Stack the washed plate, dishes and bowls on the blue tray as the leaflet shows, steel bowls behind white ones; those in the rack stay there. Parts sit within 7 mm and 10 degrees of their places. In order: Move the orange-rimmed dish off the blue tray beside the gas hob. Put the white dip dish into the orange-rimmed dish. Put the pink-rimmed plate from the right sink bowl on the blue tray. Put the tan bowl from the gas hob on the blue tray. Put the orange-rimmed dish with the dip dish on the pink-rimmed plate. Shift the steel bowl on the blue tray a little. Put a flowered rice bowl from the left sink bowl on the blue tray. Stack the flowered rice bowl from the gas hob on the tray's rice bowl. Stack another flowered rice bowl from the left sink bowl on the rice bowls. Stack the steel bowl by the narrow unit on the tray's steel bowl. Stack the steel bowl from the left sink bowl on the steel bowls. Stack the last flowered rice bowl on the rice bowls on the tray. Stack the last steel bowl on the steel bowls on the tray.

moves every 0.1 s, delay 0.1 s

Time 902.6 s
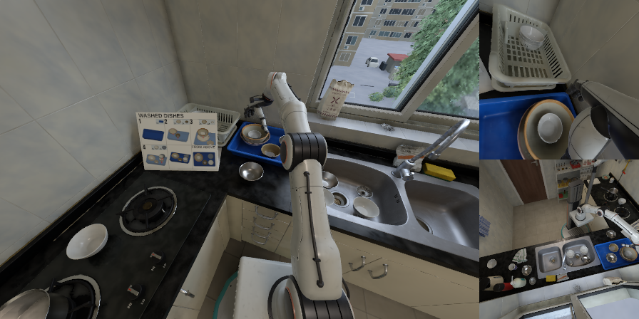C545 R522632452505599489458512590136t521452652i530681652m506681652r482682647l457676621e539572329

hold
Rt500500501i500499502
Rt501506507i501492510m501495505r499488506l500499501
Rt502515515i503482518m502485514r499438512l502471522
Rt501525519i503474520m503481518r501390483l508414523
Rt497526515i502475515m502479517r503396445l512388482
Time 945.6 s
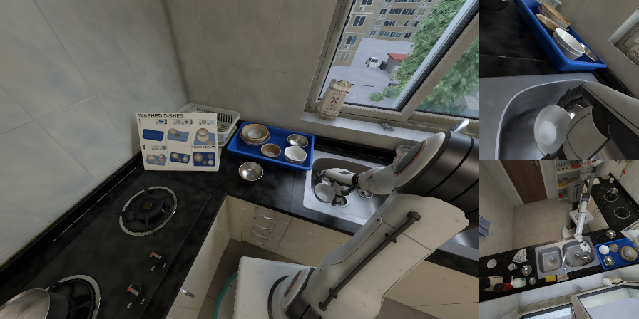C545 R610675368500600500475500597109t521500677i534630678m509630678r486558585l470557577e570543285

R500447500r500501496l500501497
R500447501
R499447501
R497448504r499502499l500501499
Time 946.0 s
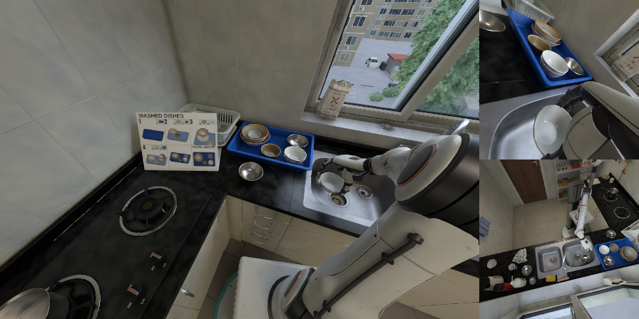C545 R610652368501600501475500597109t521500677i534630678m509630678r486559580l469558573e561537276

R493449508
R487452515499499501500
R481457521
R475467527500498500500
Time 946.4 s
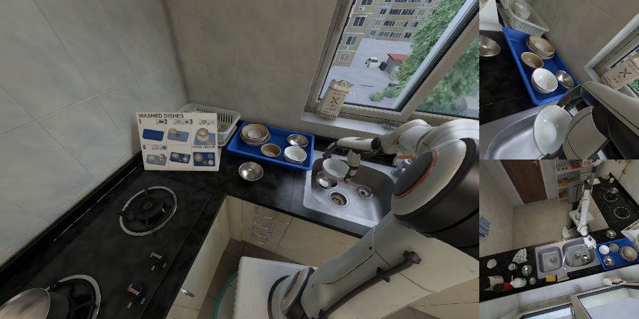C545 R606631373500600500474500597109t521500677i534630678m509630678r486560580l469559573e555535270

R470475532500498500500
R466486536500498501500
R466493537501497501500
R466498537
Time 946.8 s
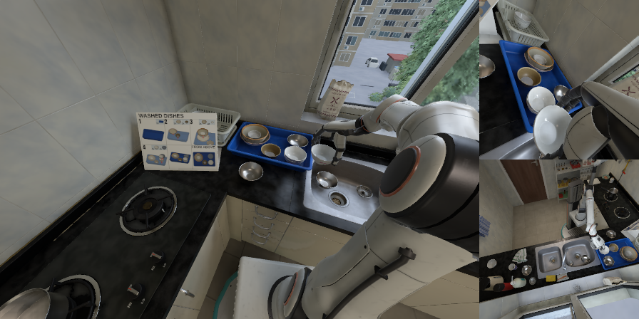C545 R593623387500600499471501596109t521500677i534630678m509630678r486560580l469559573e553535273

R465500537501498500500
R466503536501498500500
R469506533502498500500
R477509524502498501500
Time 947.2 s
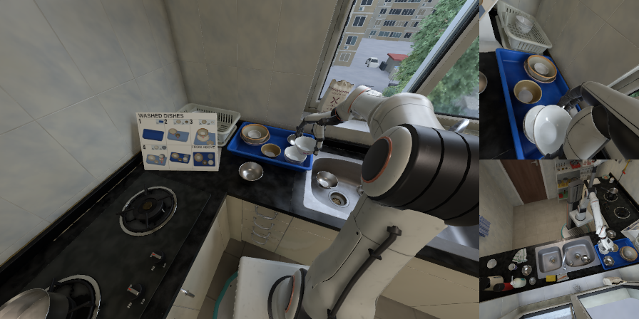C545 R578623403501600498468502595109t521500677i534630678m509630678r486561580l469559573e553537282

R486511514
R495507506
R499502501502500500500
hold
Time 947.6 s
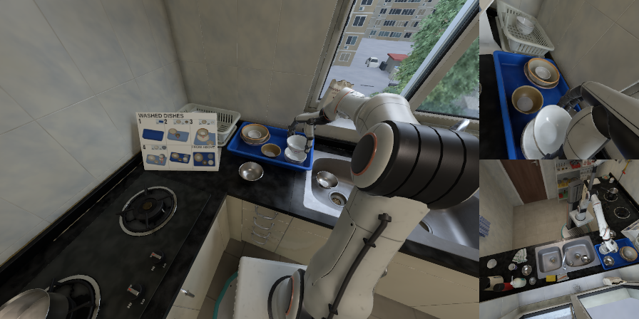C545 R573627409500600499467501594109t521500677i534630678m509630678r486561580l469559573e553539287

hold
hold
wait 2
R501499498
hold
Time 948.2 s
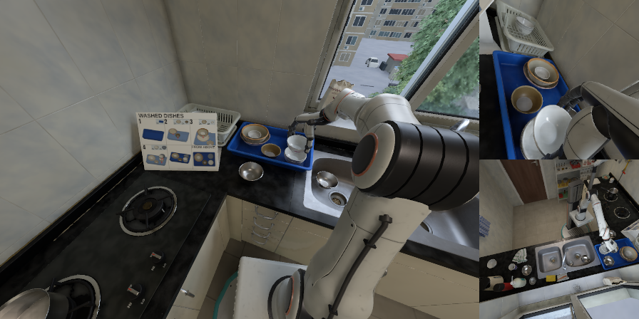C545 R573627409500600500467500594109t521500677i534630678m509630678r486561580l469559573e553539287

hold
hold
R499510498
R499522498
R500528498
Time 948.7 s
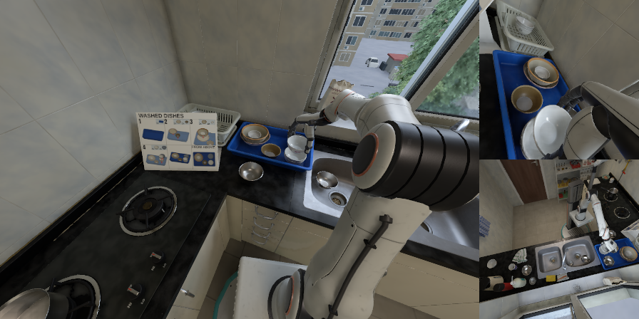C545 R573629409500600500467500594109t521500677i534630678m509630678r486561580l469559573e553539287

R500527499
R500520498
R500511499
R500504499
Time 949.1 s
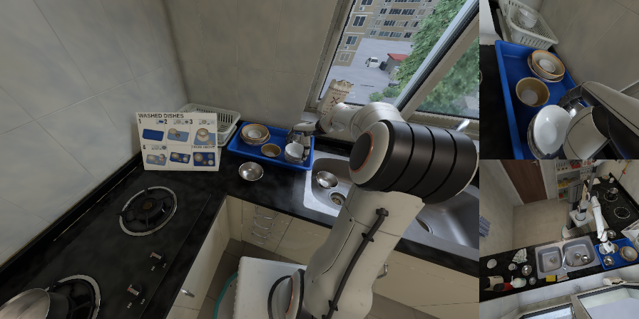C545 R573641409500600500467500594109t521500677i534630678m509630678r486561580l469559573e554541290

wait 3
R500499499t501511501i500494501m500495500
Rt500504500i500498500m500498500
Rt500499500i500501500m500501500
Rt500499500i500501500
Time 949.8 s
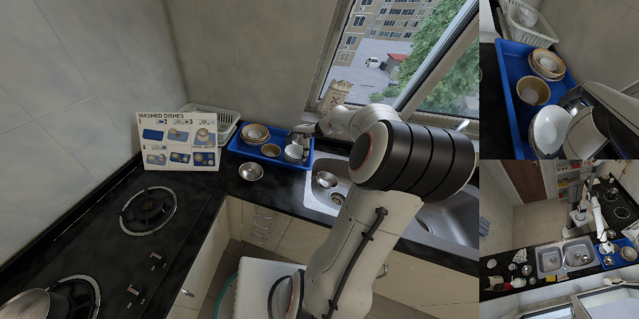C545 R573642409500600500467500594110t521500677i534631678m509631678r486561580l469559573e554541290

Rt500499500i500502500m500502500
Rt500498500i500502500m500503500
Rt500495500i500507500m500508500r500499502l500499502
Rt501491500i499510501m500513500r500498506l500500504
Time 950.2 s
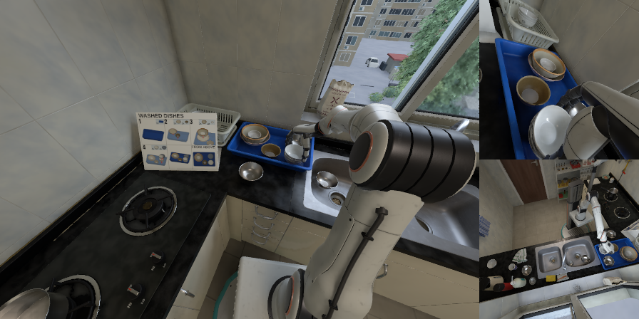C545 R573642409500600500467500594114t521497677i534633678m509633678r486561580l469559573e554541290

Rt500490499i499507501r500498505l501497507
Rt500496499i500506499r500498510l502496506
Rr500499507l501498506
Ri500503499r500499506l501499504
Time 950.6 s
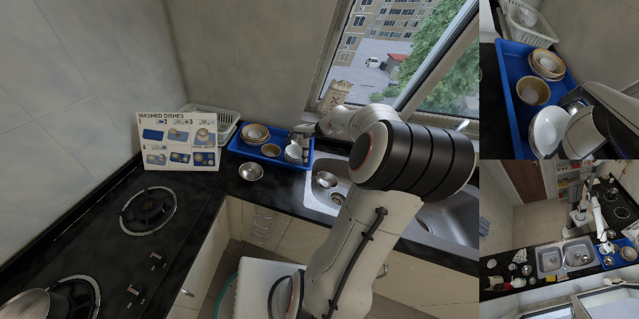C545 R573642409500600500467500594136t521487676i533643679m509645678r486558587l469556579e554541290

Rr500500503
R500498499l501500502
R500496499
R500487499r500500501
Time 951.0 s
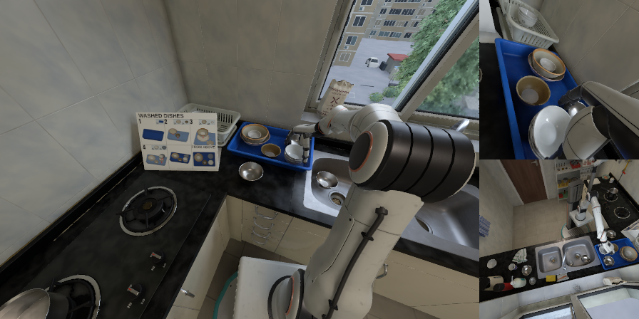C545 R573642409500600500467500594136t521488676i534646678m509646678r486557593l470555583e554541290

R497480497l500500501
R482482491500498500500
R465488484500496500500
R455495480500495500500
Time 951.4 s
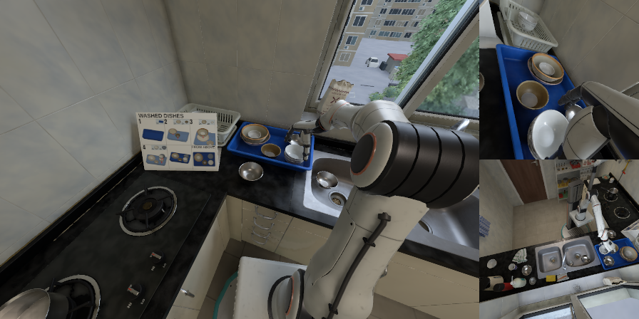C545 R570636407500600500466500594136t521488676i533646678m509646678r486557594l470555585e552539287

R452498479500494500500
R452500479499494500500
R452499478499494501500
R453499478500494501500
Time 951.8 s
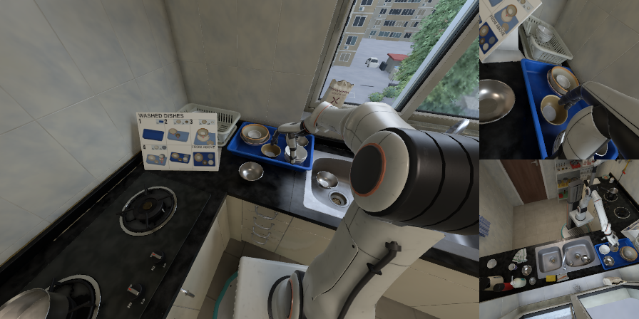C545 R550635399501600500458500591136t521488676i533646678m509646678r486557594l470555585e546535277

R453500479500495501500
R453500479499495501500
R453499479499494501500
R454499479500494501500
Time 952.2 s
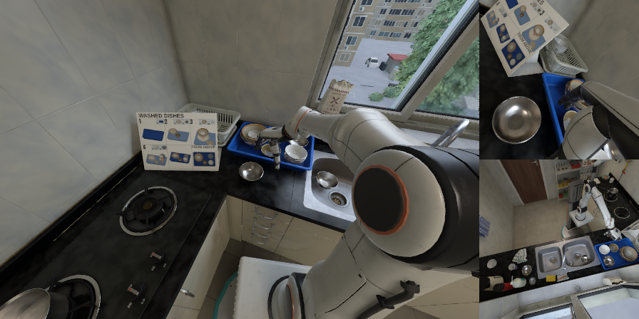C545 R529635390501600500451500587136t521488676i533646678m509646678r486557594l470555585e542533268

R456499480500495501500
R465500484500496501500
R476499489499497501500
R488499494499498501500
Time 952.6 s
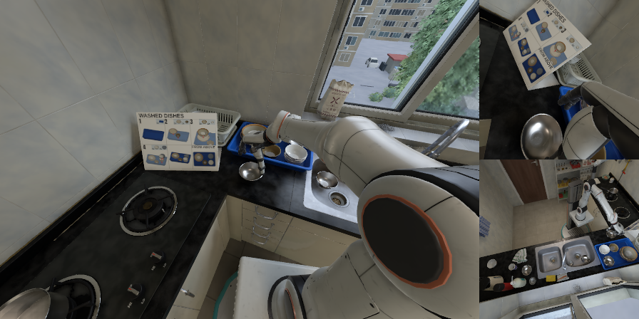C545 R511635382501600501445500583136t521488676i533646678m509646678r486557594l470555585e540532262

R496499498
hold
R501499499500500501500
hold
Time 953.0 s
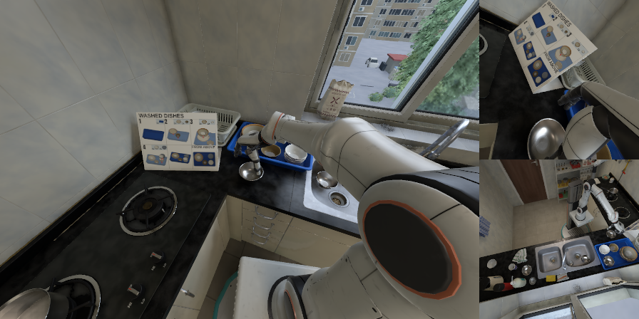C545 R507635380501600500443501582136t521488676i533646678m509646678r486557594l470555585e540532262

R502500500
R509507501
R515515501
R514525500500500501500
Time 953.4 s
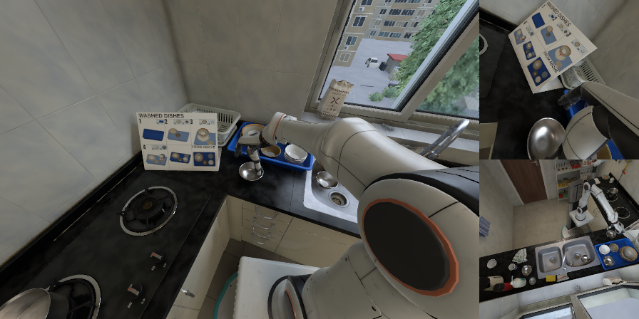C545 R509636381500600500443500582136t521488676i533646678m509646678r486557594l470555585e540532262

R509531500
R504527499
R501517499
R500507499
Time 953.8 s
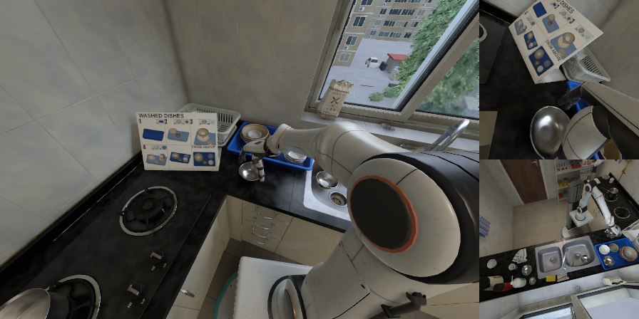C545 R513648381499600499443500582136t521488676i533646678m509646678r486557594l470555585e540533268

hold
R501499499
hold
Rt500506501i500497500m500498500
Rt500508501i500494500m500496500
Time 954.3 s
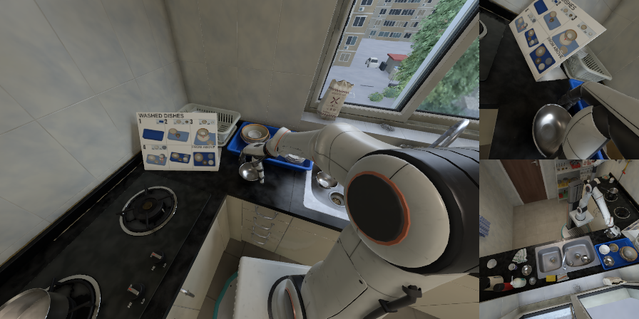C545 R513650381499600500443500582136t521488676i533646678m509646678r486557594l470555585e540533269

hold
Rt500505500i500495500m500496500
Rt500504500i500495500m500496500
Rt500504500i500495500m500496500
Rt500499500i501500500m500496500
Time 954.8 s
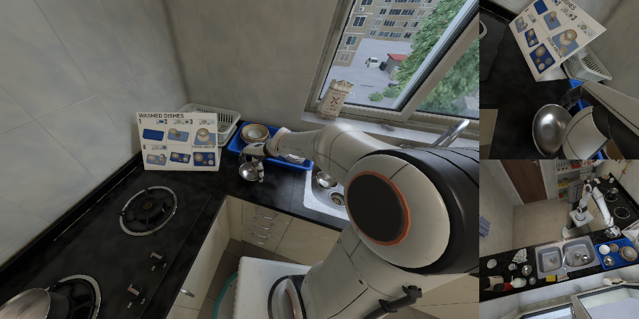C545 R513650381499600500443500582119t521498677i533637678m509639678r486557594l470555585e540533269

Ri500501500m500496500
Rm500496500
Rm500496500
Rt500504501i500497501m500499500r500500499
Rt500511501i500494501m500497500r500500496l501501497
Rt500517502i500492501m500495500l501501496
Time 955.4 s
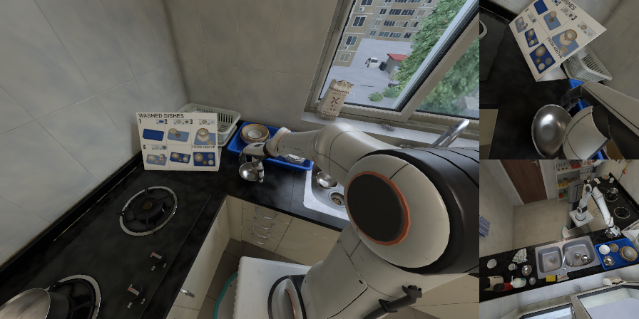C545 R513650381499600500443500582118t521497677i533636678m509635678r486557594l470556585e540533269

Ri500493501m500493500r500500496
R500497499i499492501m500492500r500500496l501501496
R500487499r500500496
R500474500r500501496l501501497
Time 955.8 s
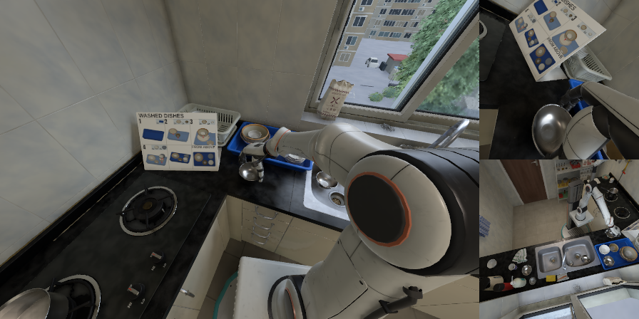C545 R512649381499600500443500582115t521499677i534635678m509635678r486557588l470557579e540533269

R501459500t501515501m500493500r500501496l500501497
R503451502
R515455511r500501496l500501497
R528465522500500500500
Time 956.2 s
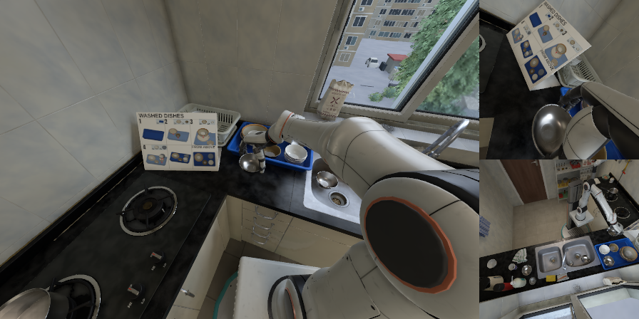C545 R513632382499600501443499582115t521499677i533635678m509635678r486558584l470558576e541532262

R538477530r499501497l500501497
R542486533
R544492535r499502498
R543495535
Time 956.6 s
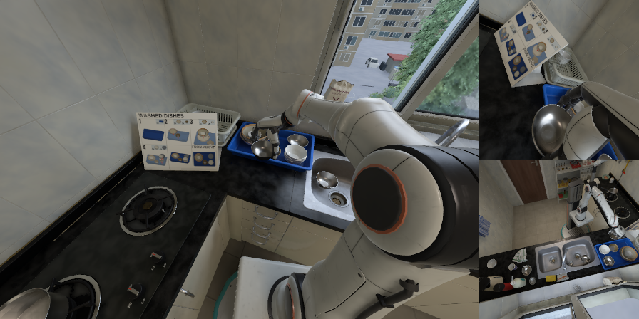C545 R530623395499600500443499582115t521499677i533635678m509635678r486559580l469559573e542533270

R542497534
R544498534
R544499534
R543499534
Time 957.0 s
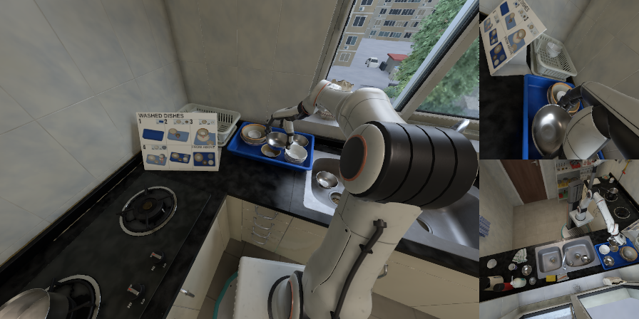C545 R548622410499600500443500582115t521499677i533635678m509635678r485560580l469559573e548538286

R543500534
R543502533
R542503533
R541505533
